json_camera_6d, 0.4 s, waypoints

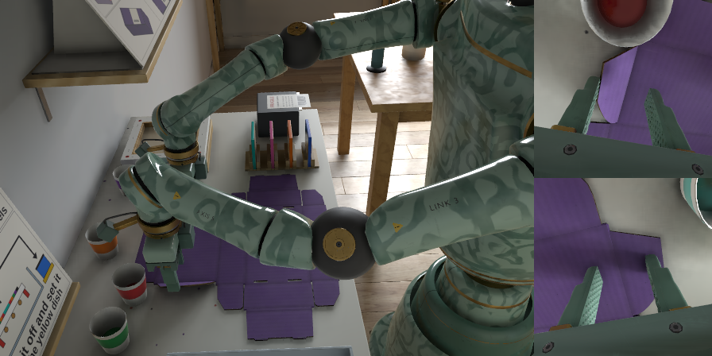R -165 61 995, 4 84 54, -1 -54 84, 46. L -162 165 811, 4 75 66, -2 -66 75, 47. Base. Camera 1456, -4 -80 -60
{"right": {"position": [-0.165, 0.061, 0.995], "rotation": [-0.999, 0.039, 0.008, -0.015, -0.538, 0.843], "gripper": 0.046}, "left": {"position": [-0.162, 0.165, 0.811], "rotation": [-0.999, 0.040, 0.009, -0.020, -0.658, 0.753], "gripper": 0.047}, "base": [0.000, 0.000, 0.000]}

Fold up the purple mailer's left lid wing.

{"right": {"position": [-0.164, 0.069, 0.998], "rotation": [-0.999, 0.046, 0.009, -0.017, -0.520, 0.854], "gripper": 0.045}, "left": {"position": [-0.163, 0.139, 0.841], "rotation": [-0.999, 0.039, 0.011, -0.025, -0.799, 0.600], "gripper": 0.045}, "base": [0.000, 0.000, -0.001]}
